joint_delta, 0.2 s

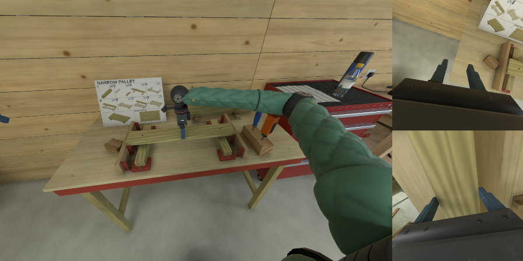R joints 85 32 -87 107 -92 91 -15, 710 -24 87, -4 0 -100, 100 -1 -4, 95. L joints 99 97 -80 124 -98 78 33, 598 599 301, 54 4 -84, 8 -100 1, 46. Torso joints 602. Base. Head -9 39. Camera 144 -9 552, 76 -12 -63, -16 -99 0

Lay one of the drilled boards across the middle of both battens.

R500501497510480493508485 B500500500
